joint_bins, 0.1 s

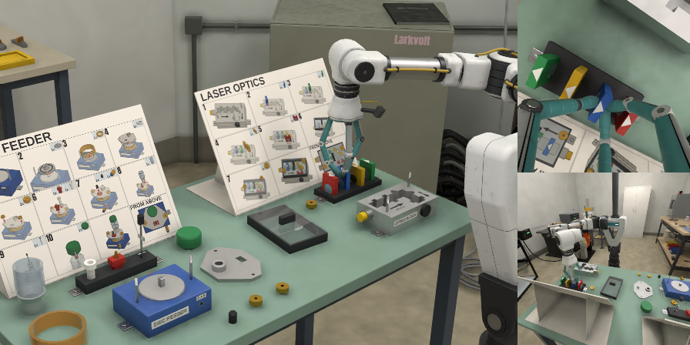R joints 92 34 -83 103 89 -96 -26, 609 -106 55, 0 0 -100, -7 100 0, 4, tips 0 -13 198, 2 5 198, -5 5 197. Torso joints 288. Base. Camera -775 1225 946, 72 -56 -42, -61 -79 1

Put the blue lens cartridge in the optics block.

132 127 131 127 133 123 129 82 128 128 128 128 128 128 129 127 127 128 128 128 128
